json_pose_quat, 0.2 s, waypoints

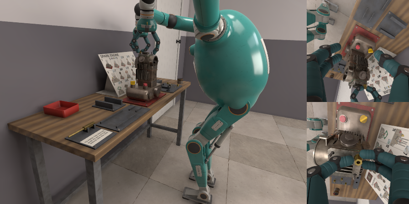R 464 136 974, 0 0 -100, 98 21 0, 11, tips 0 -15 130, 12 11 130, -12 14 131. L 327 326 1002, 11 -24 -97, 91 42 0, 63, tips 0 41 145, 12 -39 147, -12 -39 147. Base. Camera -89 1158 1063, 38 -86 -33, -91 -42 4
{"right": {"position": [0.464, 0.136, 0.974], "rotation": [0.001, -0.627, -0.779, 0.000], "gripper": 0.011, "thumb": [0.000, -0.015, 0.130], "index": [0.012, 0.011, 0.130], "middle": [-0.012, 0.014, 0.131]}, "left": {"position": [0.327, 0.326, 1.002], "rotation": [0.111, 0.534, 0.835, -0.070], "gripper": 0.063, "thumb": [0.000, 0.041, 0.145], "index": [0.012, -0.039, 0.147], "middle": [-0.012, -0.039, 0.147]}, "base": [0.000, 0.000, 0.000]}

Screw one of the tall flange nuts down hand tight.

{"right": {"position": [0.462, 0.134, 0.975], "rotation": [0.001, -0.404, -0.915, 0.000], "index": [0.012, 0.014, 0.131], "middle": [-0.012, 0.013, 0.131]}, "left": {"position": [0.327, 0.326, 1.003], "index": [0.012, -0.040, 0.147]}}
